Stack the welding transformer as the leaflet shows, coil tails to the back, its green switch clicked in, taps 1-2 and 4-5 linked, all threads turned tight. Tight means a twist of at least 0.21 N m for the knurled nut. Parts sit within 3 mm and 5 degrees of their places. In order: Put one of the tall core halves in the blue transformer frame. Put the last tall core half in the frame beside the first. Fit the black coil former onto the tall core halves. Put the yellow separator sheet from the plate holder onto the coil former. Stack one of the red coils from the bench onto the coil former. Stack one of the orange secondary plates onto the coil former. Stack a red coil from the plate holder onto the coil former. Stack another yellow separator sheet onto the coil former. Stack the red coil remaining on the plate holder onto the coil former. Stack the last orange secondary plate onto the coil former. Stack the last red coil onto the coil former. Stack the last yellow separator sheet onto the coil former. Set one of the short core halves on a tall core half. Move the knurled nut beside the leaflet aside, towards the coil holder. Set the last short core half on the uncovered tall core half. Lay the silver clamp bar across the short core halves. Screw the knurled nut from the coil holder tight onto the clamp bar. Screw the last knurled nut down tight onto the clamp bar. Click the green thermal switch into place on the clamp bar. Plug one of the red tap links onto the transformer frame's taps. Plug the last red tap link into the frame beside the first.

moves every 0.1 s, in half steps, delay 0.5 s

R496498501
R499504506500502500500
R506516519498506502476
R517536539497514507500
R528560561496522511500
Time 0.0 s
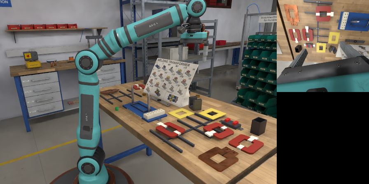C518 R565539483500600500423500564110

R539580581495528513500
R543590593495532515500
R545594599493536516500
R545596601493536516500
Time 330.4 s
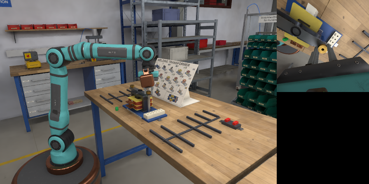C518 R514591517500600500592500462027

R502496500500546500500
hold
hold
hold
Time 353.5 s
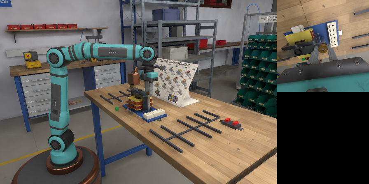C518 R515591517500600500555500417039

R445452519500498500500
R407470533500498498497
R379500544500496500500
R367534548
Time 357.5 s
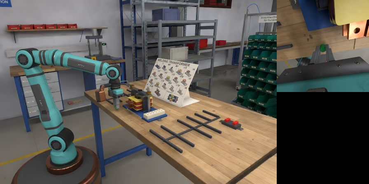C518 R463617536500600500558500419018

hold
R502480500
R510460500
R533430501
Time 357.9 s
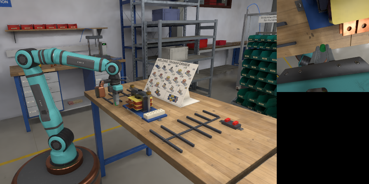C518 R463613536500600500558500419018

R557412499
R584402500
R602404498
R613408499
R619416500
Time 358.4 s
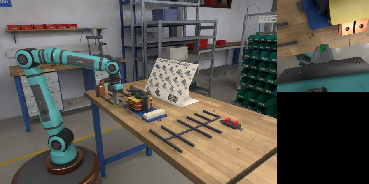C518 R464609536500600500558500419018

R617438500
R609464500
R578498499
R541520499
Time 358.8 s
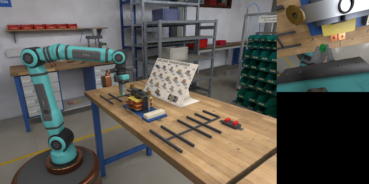C518 R479593536500600499558500419018

R512520499
R500510500
hold
hold
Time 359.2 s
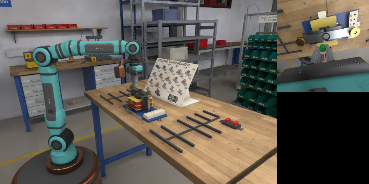C518 R498584536499600500558500419018

hold
hold
R498504500502502500500
R496510501
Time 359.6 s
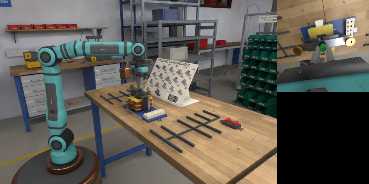C518 R502587536500600500558500419018

R496514501
R496512499
R498506498
hold
R498500500
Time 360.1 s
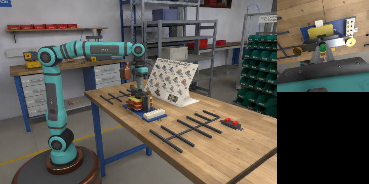C518 R502588537500600500558500418018

R498500500
hold
hold
R498506500
